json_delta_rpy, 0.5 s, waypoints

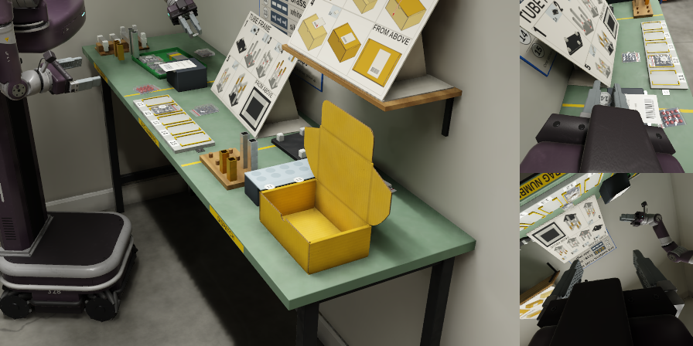R 234 -233 989, 69 72 -7, -67 68 31, 94. L 496 186 987, 51 -67 -54, -86 -43 -28, 23. Base. Camera 808 -2045 1658, -3 88 -48, 100 4 0

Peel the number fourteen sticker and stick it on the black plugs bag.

{"right": {"position": {"x": 0.6, "y": -0.4, "z": -0.3}}, "left": {"position": {"x": 0.6, "y": -0.4, "z": -0.2}, "rotation": {"roll": 0.1, "pitch": 0.1, "yaw": 0.0}, "grip": 0.22}, "base": {"forward": -23.2, "left": 89.0, "turn_left": -1.4}}
